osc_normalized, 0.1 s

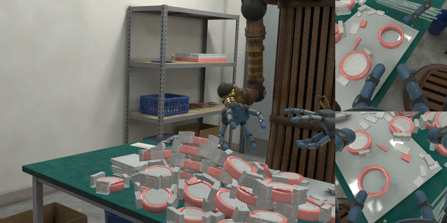R 512 3 154, 48 66 -58, 33 -74 -58, 160, tips 0 -89 179, 90 0 179, 0 90 179, -90 0 179. L 387 184 159, 47 -70 -53, -38 -70 60, 152, tips 0 142 158, 140 0 160, 0 -30 179, -30 0 179. Camera 2014 885 520, -75 -65 -16, -66 75 4

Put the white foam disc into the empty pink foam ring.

[0.040, -0.140, 0.011, -0.001, 0.003, -0.070, -0.63, 0.000, 0.000, 0.000, 0.000, 0.000, 0.000, 0.000, 0.000, 0.000, 0.000, 0.000, 0.000, 0.000, 0.000, 0.000, 0.000, 0.000, 0.000, -0.56, 0.000, 0.000, 0.000, 0.000, 0.000, 0.000, 0.000, 0.000, 0.000, 0.000, 0.000, 0.000]
